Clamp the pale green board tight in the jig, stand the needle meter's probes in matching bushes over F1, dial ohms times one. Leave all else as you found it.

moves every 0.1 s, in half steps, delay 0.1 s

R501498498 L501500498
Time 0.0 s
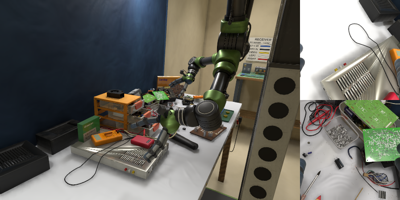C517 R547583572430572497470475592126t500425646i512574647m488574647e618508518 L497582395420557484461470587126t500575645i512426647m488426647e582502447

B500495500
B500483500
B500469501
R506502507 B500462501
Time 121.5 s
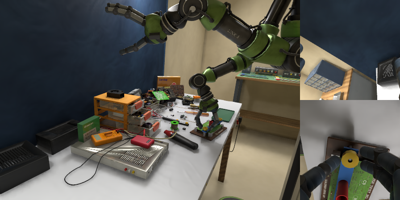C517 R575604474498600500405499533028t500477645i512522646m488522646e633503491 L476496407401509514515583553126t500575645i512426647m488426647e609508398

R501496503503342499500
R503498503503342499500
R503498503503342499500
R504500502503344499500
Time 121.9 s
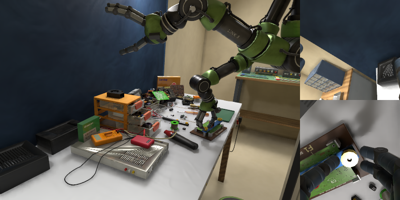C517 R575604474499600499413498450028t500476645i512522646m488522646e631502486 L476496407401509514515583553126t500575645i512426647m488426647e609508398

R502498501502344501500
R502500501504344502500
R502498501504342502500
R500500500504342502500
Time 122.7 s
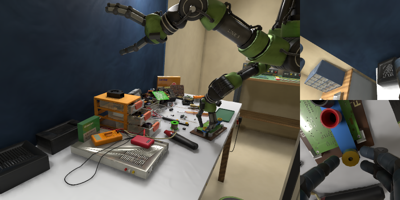C517 R575604474501600500561499421028t500476645i512522646m488522646e654507492 L476496407401509514515583553126t500575645i512426647m488426647e609508398

R503504499498382504500t500507498i500495499m500495499
R500502500498416506500t500503500i500498500m500498500
Rt500507498i500494499m500494499
Rt500498501i500501501m500501501
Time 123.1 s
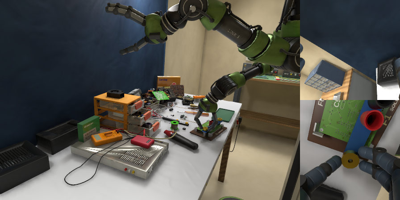C517 R575605474501600501598499478022t500480644i512520646m488519646e663508496 L476496408401509514515583553126t500575645i512426647m488426647e609508398

R500498500499494502500
Rm500503501
hold
Rt500504500i500496500m500495500
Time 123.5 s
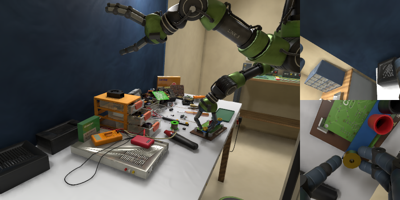C517 R574605474500600500599500488024t500479645i512520647m488521647e664508496 L476496407401509514515583553126t500575645i512426647m488426647e609508398

Rt500505500i500495500
R503500499i500495500m500494500
Rt500502499i500498499m500497499
Rt500508496i500493497m500492497
Rt500512495i500491496m500491496
R502498501500504500500
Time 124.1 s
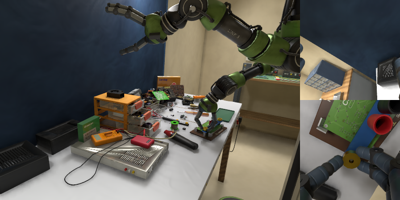C517 R575605474500600500599500487016t500483644i512516646m488516647e664508496 L476496408401509514515583553126t500575645i512426647m488426647e609508398

R502498501500522500500t500512495i500490496m500490496
R502498501500548500500t500512495
R502498501500586500500t500514494i500489496m500488495
R502498501500618500500i500489496
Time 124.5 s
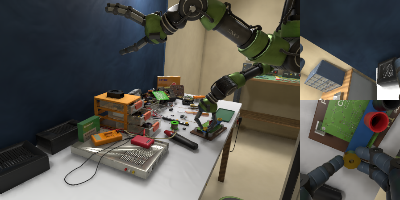C517 R575605474500600500595500468015t500484644i512516646m488515646e662508495 L476496407401509514515583553126t500575645i512426647m488426647e609508398

R502498501499640502500t500517493i500487495m500487495
R502498501501650503500t500519491i500485494m500486494
R504498500502654501500t500521490i500483494m500484494
R503498499503654499500
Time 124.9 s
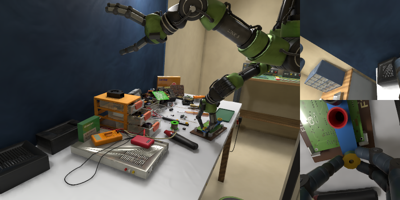C517 R575605474499600499546499411014t500484644i512515646m488515646e652507491 L476496408401509514515583553126t500575645i512426647m488426647e609508398

R503496499501654498500
R503496499501654498500
R503496499501654498500
R503496497501654498500t500520491i500485494m500485494
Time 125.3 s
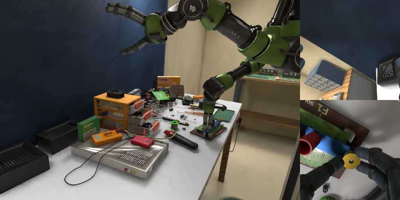C517 R575605474498600500465499406013t500484644i512515646m488514646e638504486 L476496408401509514515583553126t500575645i512426647m488426647e609508398

R502498496499654497500
R502496496499654497500t500519491m500486494
R502496496498654499500t500519492
R502496496498650499500i500486494m500486495
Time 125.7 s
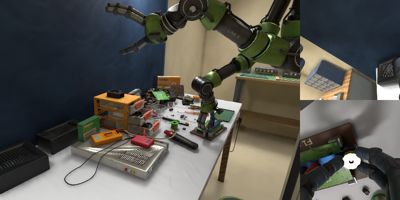C517 R576605474499600501407499462014t500484644i512515646m488515646e629501486 L476496407401509514515583553126t500575645i512426647m488426647e609508398

R499496497498626499500
R499498497496596498500
R499498497496572498500
R499498497498562499500
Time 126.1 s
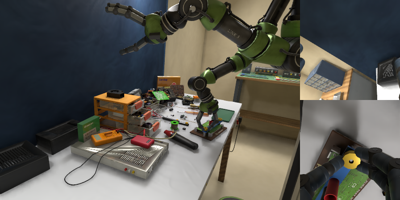C517 R576605474500600501402499521014t500484644i512515646m488515646e630502489 L476496407401509514515583553126t500575645i512426647m488426647e609508398

R499498497497558501500t500518492i500487495m500487495
R499498497499556502500
R499496497497554501500
R499498497497554501500
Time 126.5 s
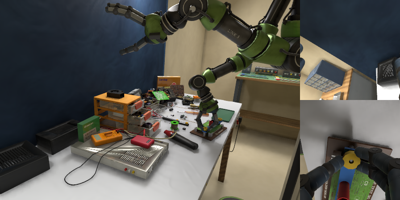C517 R576605474500600501413499550014t500484644i512515646m488515646e633503491 L476496407401509514515583553126t500575645i512426647m488426647e609508398

R498498499497554501500
R498498499499556502500
R498498499499556502500t500516494i500489496m500489496
R499498497499556502500t500517493i500487495m500487495
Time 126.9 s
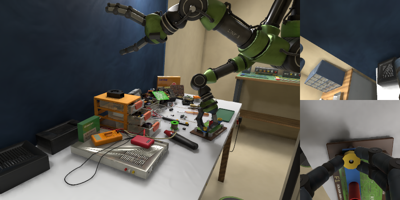C517 R576605473500600500429500570014t500484644i512515646m488515646e636504493 L476496407401509514515583553126t500575645i512426647m488426647e609508398

R498498499500554500500
R500498500500552500500i500488495
R500498500500544500500
R500498500499534502500
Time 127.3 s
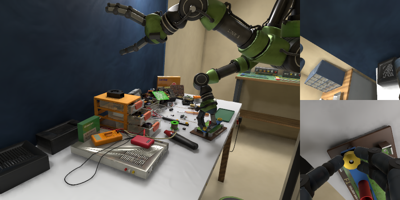C517 R575605473500600501454499589014t500484644i512514646m488515646e642505494 L476496407401509514515583553126t500575645i512426647m488426647e609508398

R500498500499526502500
R502498501499520502500
R502498501499520502500
R502498501500518500500
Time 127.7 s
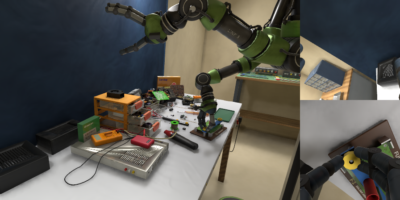C517 R575605473499600500466499594014t500484644i512514646m488516646e644506494 L476496407401509514515583553126t500575645i512426647m488426647e609508398

R502498501500520500500
R502498501500518500500
R502498501500496500500
hold
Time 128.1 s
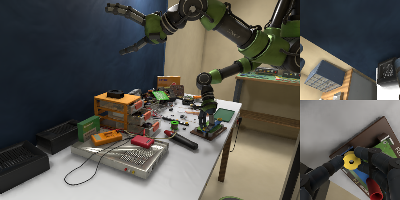C517 R575605473500600501474499596014t500484644i512514646m488516647e646506494 L476496407401509514515583553126t500575645i512426647m488426647e609508398

hold
hold
hold
R502498501499510502500
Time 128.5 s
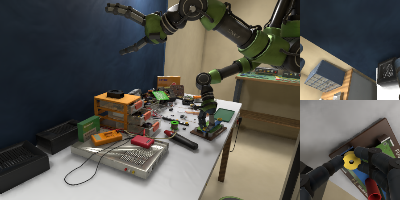C517 R575605473500600501469499595014t500484644i512514646m488516646e645506494 L476496407401509514515583553126t500575645i512426647m488426647e609508398

R502498501499520502500
R502498501499528502500
R502500501500530500500
R502500501500522500500
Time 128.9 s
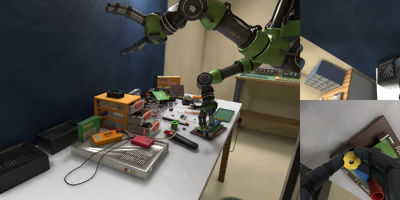C517 R575605473499600500478499598014t500484644i512514646m488516647e646506494 L476496407401509514515583553126t500575645i512426647m488426647e609508398

R502500501500514500500i500489496m500485494
hold
hold
hold
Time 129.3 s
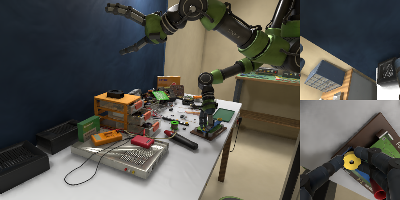C517 R575605473500600501485499599014t500484644i512514646m488516646e648507494 L476496407401509514515583553126t500575645i512426647m488426647e609508398

Rt500509497i500494498m500492497
Rt500501500i500499500m500500501
Rt500498500i500501500m500501500
Rt500497500i500503500m500503500
Rt500497500i500504500m500504500
Rt500494500i500508500m500507500
Rt500494500i500509500m500507500
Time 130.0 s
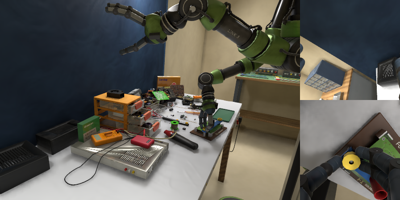C517 R575605473499600501486499599020t500480645i512517646m488519646e648507494 L476496407401509514515583553126t500575645i512426647m488426647e609508398

Rt500496500i500506500m500507500
Rm500506500
hold
R502490501499500502500
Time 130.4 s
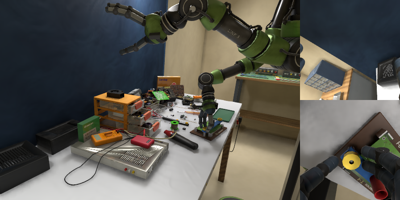C517 R575605473499600501486499599033t500475645i512524646m488526646e648507494 L476496407401509514515583553126t500575645i512426647m488426647e609508398

R504474502498500506500t500500501m500501501
R504458502497500514500m500499500
R506448500495500522500m500497500
R506450500494500526500
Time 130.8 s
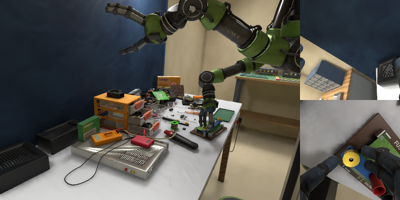C517 R575601473496600499486500599033t500475646i512524646m488527647e654507495 L476496407401509514515583553126t500575645i512426647m488426647e609508398

R506458500495500524500
R504470502495500517500
hold
hold
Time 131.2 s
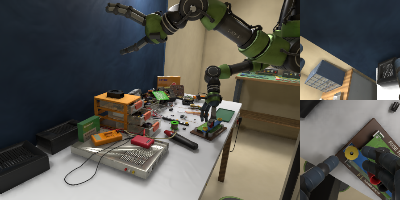C517 R575595473485599497486501599032t500475646i512524646m488525646e661508495 L477496407401509514515583553126t500575645i512426647m488426647e609508398

hold
hold
R503498499
hold
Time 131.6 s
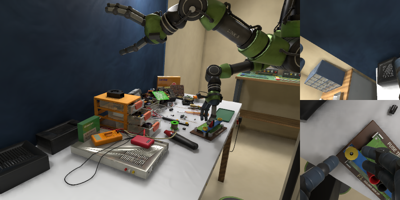C517 R575595473483598496486501599032t500475646i512524646m488525646e662508495 L476496407401509514515583553126t500575645i512426647m488426647e609508398

Rt500493502i500507502m500507502
Rt500476504i500523504m500522504
Rt500462503i500537503m500537503
Rt500461499i500538499m500538499
Rt500471496i500528497m500529497
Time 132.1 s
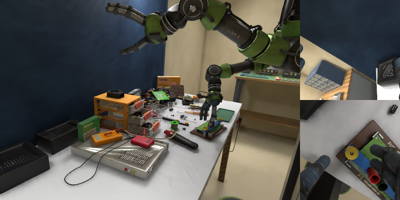C517 R575594473483598496486501599086t500448650i512551651m488550651e662508495 L476496407401509514515583553126t500575645i512426647m488426647e609508398

Rt500483495i500517496m500517496
hold
Rt500497499
R500498504499502502500t500504500i500497500m500497500
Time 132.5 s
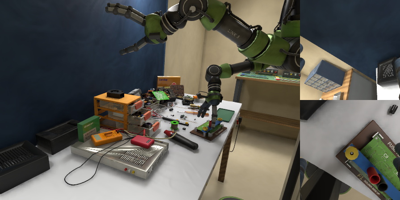C517 R575594473483598496486501599126t500425645i512573647m488573647e662508495 L476496407401509514515583553126t500575645i512426647m488426647e609508398

R488496523498514506500t500512500i500488500m500489500
R475490546494530509500t500512500m500489500
R456484577491548511500t500511499i500490499m500490499
R440480599488562513500t500511499i500490499m500490499
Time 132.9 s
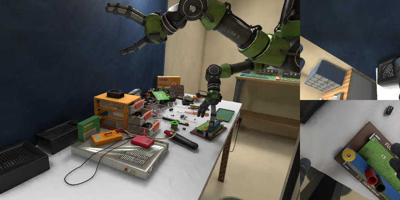C517 R573594477480598496494503600109t500436646i512562647m488562647e663508495 L476496407401509514515583553126t500575645i512426647m488426647e609508398

R430476614488572513500t500512500i500489500m500489500
R424476623490576509500t500512500i500488500m500488500
R424474624494578500500t500513497i500488497m500488498
R423474626495580491500t500512493i500488494m500488495
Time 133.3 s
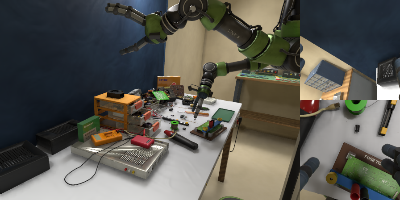C517 R562590495474596498531510595082t500450645i512549647m488550647e660508496 L476496408401509514515583553126t500575645i512426647m488426647e609508398

R421472626495580481500t500513488i500487488m500488489
R421472626493580474500t500513487i500487487m500487486
R421472621494578467500t500512490i500489490m500489489
R426474613495574465500t500511495i500490495m500490494
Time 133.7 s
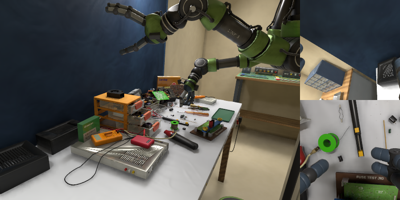C517 R549587514485599504569508572049t500466633i512532634m488533634e646506500 L476496407401509514515583553126t500575645i512426647m488426647e609508398

R438478594496562468500t500509498i500491498m500490498
R456482571498546473500t500513499i500487499m500488499
R474486543498528484500t500512500i500487500m500487500
Ri500491500m500491500
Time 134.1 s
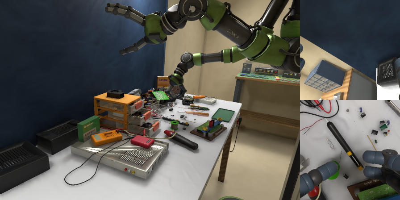C517 R540584529503600503589496546024t500479629i512520631m488521631e630501507 L476496408401509514515583553126t500575645i512426647m488426647e609508398

R498496506501506498500t500505497i500496498m500495498
R502498501t500503500i500497500m500497500
Rt500505497i500496498m500496498
Rt500510495i500492497m500492497
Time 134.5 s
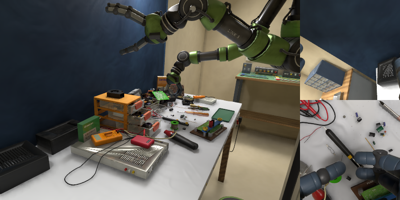C517 R539583531505600503590494543010t500486628i512514630m488514630e629501507 L476496407401509514515583553126t500575645i512426647m488426647e609508398

Rt500501500i500499500m500499500 B504500500
Rt500504499i500496499m500496499 B514500500
Rt500495504i500502502m500502502 B527500499
B537500499
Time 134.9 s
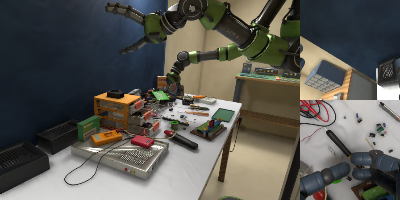C517 R537582532505600503590494542000t500492627i512509629m488509629e625501510 L475496408401508514515583553126t500575645i512426647m488426647e604508401

B540500499
B537500499
B526500499
R510494497500500500500
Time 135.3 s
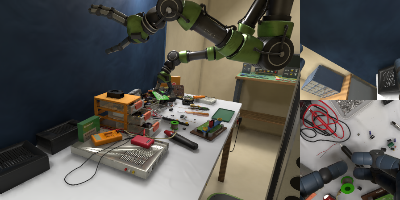C517 R521584541506600503590493542005t500488629i512510630m488511630e612501517 L458497418401509514516584553126t500575645i512426647m488426647e591508408

R516490493
hold
hold
hold
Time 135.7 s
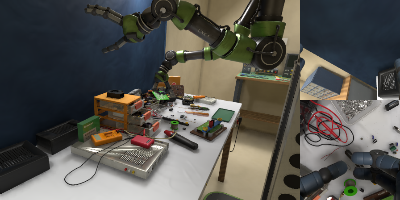C517 R523582540505600503590494542005t500488629i512510630m488511630e613501517 L461495417401508514515583553126t500575645i512426647m488426647e592508408

hold
hold
hold
hold
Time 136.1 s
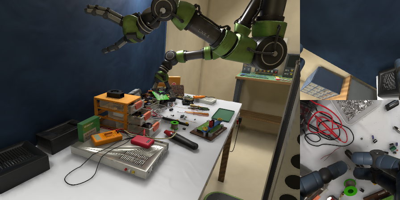C517 R521584541506600503590493542005t500488629i512510630m488511630e612501517 L458497418401509514515583553126t500575645i512426647m488426647e591508408

hold
hold
hold
hold
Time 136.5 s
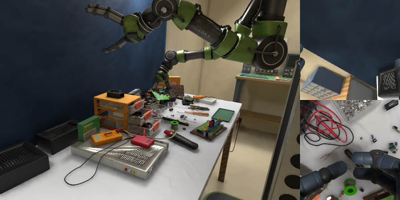C517 R522583540506600503590494542005t500488629i512510630m488511630e612501517 L459496417401509514515583553126t500575645i512426647m488426647e592508408

hold
R502504501 L502504501
R504516500e500518500 L505514498e500518500
R505534498e500536500 L507532499e500536500
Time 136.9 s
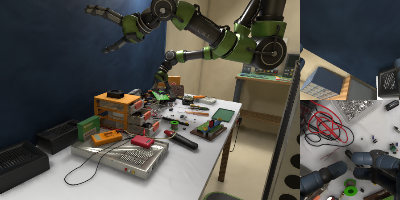C517 R521583541506600503590493542005t500488629i512510630m488511630e612501517 L458497418401509514515583553126t500575645i512426647m488426647e592508408

R505552498e497550501 L505552498e500552500
R503564499e495554502 L502564501e502556501
R500566500e493554501 L500566500e502556501
R500562500e495554502 L502562501e500556500
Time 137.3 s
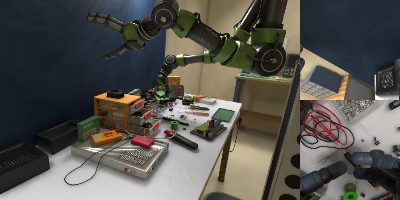C517 R522592541506600503590494542005t500488629i512510630m488511630e612509517 L459505418401509514515583553126t500575645i512426647m488426647e592516408

R502558501e497556501 L503556499e500556500
R503554499e497556501 L504552500e498556499
R503548499e500556500 L504546500e496556500
R503534499e503552499 L503534499e492552499
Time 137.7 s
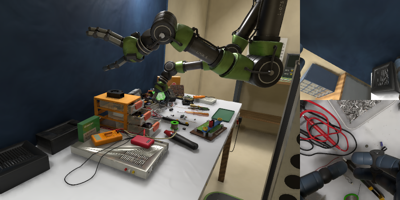C517 R522601541506600503590493542005t500488629i512510630m488511630e612518517 L459514418401509514515583553126t500575645i512426647m488426647e592525408

R502518501 L502520501
hold
hold
hold
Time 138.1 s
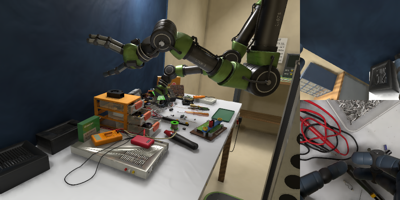C517 R522604541506600503590493542005t500488629i512510630m488511630e612522517 L459518418401509514515583553126t500575645i512426647m488426647e592529408

R503524499
R501546498500502500500
R499566497
R498570499
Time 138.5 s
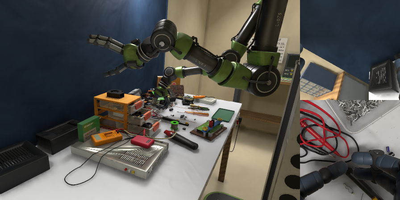C517 R522609540506600503591493542005t500488629i512510630m488511630e611522517 L459518418401509514515583553126t500575645i512426647m488426647e592529408

R498560499
R503546499 L503498499
R503530499
R503520499
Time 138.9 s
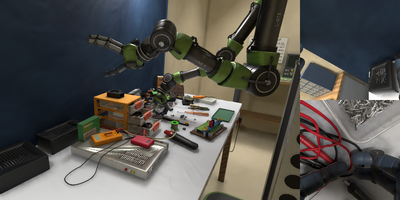C517 R521618540506600503591493541005t500488629i512510630m488511630e605519519 L459518418401509514515583553126t500575645i512426647m488426647e592529408

hold
hold
R504504500t500499501
hold
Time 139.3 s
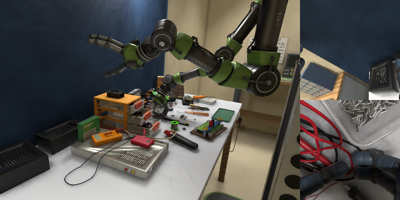C517 R521620540506600503591494541004t500489628i512510630m488511630e604518520 L459518418401509514515583553126t500575645i512426647m488426647e592529408

hold
R504504500499500497500t500498502
Rt500502502i500496501m500496501
R505504498t500503501
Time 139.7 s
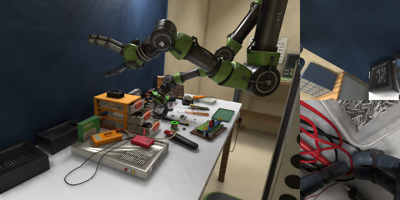C517 R521620540506600503591494541004t500489628i512510630m488511630e603518520 L459518418401509514515583553126t500575645i512426647m488426647e592529408

Rt500504501i500495500m500495500
R507504499501500498500t500504501i500494500m500494500
Rt500504501i500494500
Rt500504501i500495500m500497500
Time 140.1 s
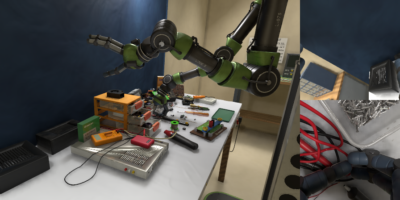C517 R521620540506600503591493541000t500494629i512505631m488507631e603518520 L459518418401509514515583553126t500575645i512426647m488426647e592529408

Rt500504500i500496499m500500499
Rt500505497i500495496m500495497
Rt500509493i500491494m500490495
Rt500512490i500488492m500487493
